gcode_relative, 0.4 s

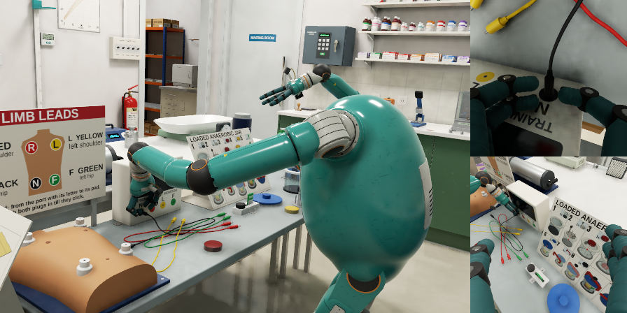R 389 -236 418, 70 51 -50, 59 -81 0, 126, tips 0 -75 146, 12 74 147, -12 74 147. L 627 210 53, 18 -34 -92, 18 93 -31, 19, tips 0 19 129, 12 -18 130, -12 -18 131. Base. Camera -239 1319 558, 43 -88 -21, -89 -45 6

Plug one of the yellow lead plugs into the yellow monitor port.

T2 G91 G1 X-7.7 Y1.1 Z32.1 A2.4 B-1.3 C-8.8 S19.1
